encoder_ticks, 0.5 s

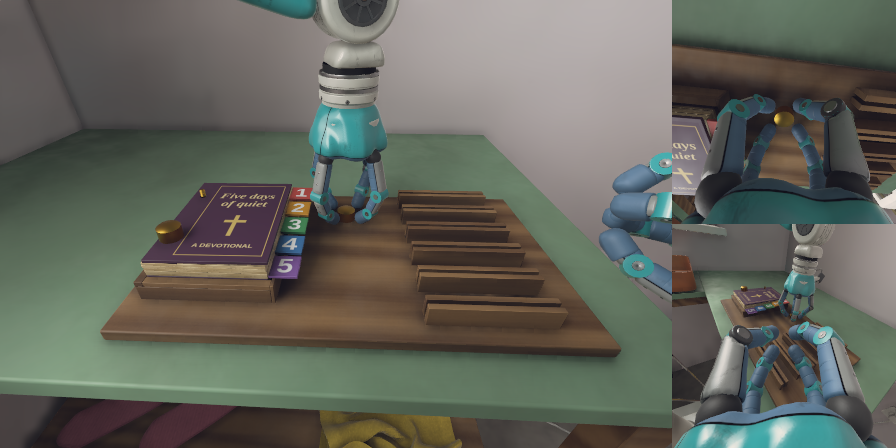R joints 22 69 -53 132 53 2 127, 364 -125 129, 43 89 -14, 68 -42 -59, 20, tips 0 -17 123, 17 0 123, 0 16 123, -17 0 123. L joints 84 27 -87 75 -91 74 35, 506 75 28, 0 0 -100, 87 -49 0, 32, tips 0 23 123, 22 0 123, 0 -23 123, -23 0 123. Torso joints 402. Base. Head 12 34. Camera 164 18 233, 82 17 -55, 20 -98 0
2302,2834,1445,3549,2651,2066,3499,20,0,-17,123,17,0,123,0,16,123,-17,0,123,3007,2358,1055,2901,1015,2888,2450,32,0,23,123,22,0,123,0,-23,123,-23,0,123,402,0,0,2048,2179,2430

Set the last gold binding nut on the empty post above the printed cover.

2302,2834,1444,3549,2651,2066,3499,20,0,-18,123,16,0,123,0,17,123,-17,0,123,3007,2356,1054,2899,1014,2886,2449,21,0,16,123,17,0,123,0,-17,123,-19,0,123,402,0,0,2048,2179,2430
